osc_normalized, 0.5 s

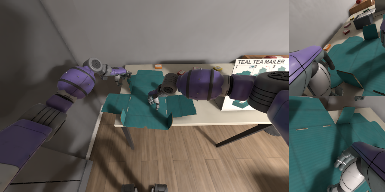R 506 -59 24, -25 -6 -97, 83 50 -24, 44, tips 15 17 124, 21 77 126, 4 77 125, -12 77 122. L 648 125 89, 6 -21 -98, -66 72 -20, 28, tips 16 -17 107, 16 -76 108, 6 -43 74, -10 -40 66. Base. Head 0 50. Camera 165 0 521, 64 0 -76, 0 -100 0

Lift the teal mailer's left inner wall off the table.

[0.000, 0.000, 0.000, 0.000, 0.000, 0.000, -0.09, 0.000, 0.000, 0.000, 0.000, 0.000, 0.000, 0.000, 0.000, 0.000, 0.000, 0.000, 0.000, -0.137, 0.668, -0.292, 0.154, -0.027, -0.029, 0.43, 0.000, 0.000, 0.000, 0.000, 0.000, 0.000, 0.000, 0.000, 0.000, 0.000, 0.000, 0.000, 0.000, 0.000, 0.000, 0.000, 0.000]
